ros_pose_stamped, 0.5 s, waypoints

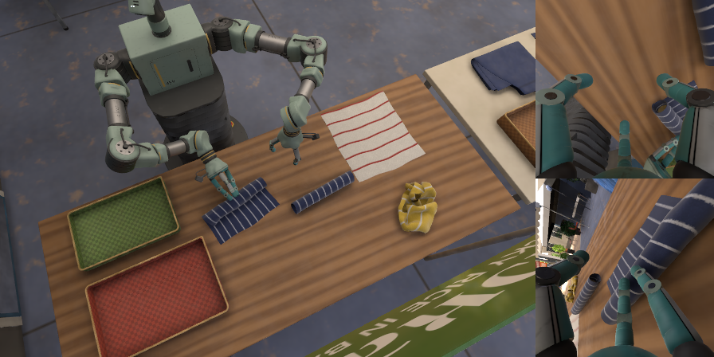R 581 12 70, 89 18 -43, -42 -9 -91, 49, tips 0 -63 146, 12 12 155, -15 8 155. L 523 281 120, 0 0 -100, 100 4 0, 100, tips 0 58 147, 50 -29 146, -50 -29 147. Base. Camera 993 -27 1203, -34 16 -93, 41 91 1
right_pose: {position: {x: 0.5809, y: 0.0120, z: 0.0702}, orientation: {x: -0.654, y: 0.534, z: -0.341, w: 0.413}}
right_gripper: {position: 0.0487}
right_thumb: {thumb_x: 0.0000, thumb_y: -0.0630, thumb_z: 0.1463}
right_index: {index_x: 0.0122, index_y: 0.0122, index_z: 0.1552}
right_middle: {middle_x: -0.0148, middle_y: 0.0076, middle_z: 0.1553}
left_pose: {position: {x: 0.5232, y: 0.2807, z: 0.1197}, orientation: {x: 0.694, y: 0.720, z: 0.000, w: 0.001}}
left_gripper: {position: 0.0999}
left_thumb: {thumb_x: 0.0000, thumb_y: 0.0579, thumb_z: 0.1468}
left_index: {index_x: 0.0502, index_y: -0.0288, index_z: 0.1464}
left_middle: {middle_x: -0.0501, middle_y: -0.0292, middle_z: 0.1468}
base: {forward: 0.0000, left: 0.0000, turn_left: 0.000}

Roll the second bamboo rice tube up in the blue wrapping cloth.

right_pose: {position: {x: 0.5805, y: 0.0116, z: 0.0632}, orientation: {x: -0.654, y: 0.534, z: -0.341, w: 0.413}}
right_gripper: {position: 0.0492}
right_thumb: {thumb_x: 0.0000, thumb_y: -0.0632, thumb_z: 0.1463}
right_index: {index_x: 0.0127, index_y: 0.0117, index_z: 0.1552}
right_middle: {middle_x: -0.0155, middle_y: 0.0076, middle_z: 0.1551}
left_pose: {position: {x: 0.5232, y: 0.2807, z: 0.1196}, orientation: {x: 0.694, y: 0.720, z: 0.000, w: 0.001}}
left_gripper: {position: 0.1004}
left_thumb: {thumb_x: 0.0000, thumb_y: 0.0581, thumb_z: 0.1468}
left_index: {index_x: 0.0504, index_y: -0.0287, index_z: 0.1468}
left_middle: {middle_x: -0.0506, middle_y: -0.0295, middle_z: 0.1467}
base: {forward: -0.0002, left: 0.0000, turn_left: 0.000}
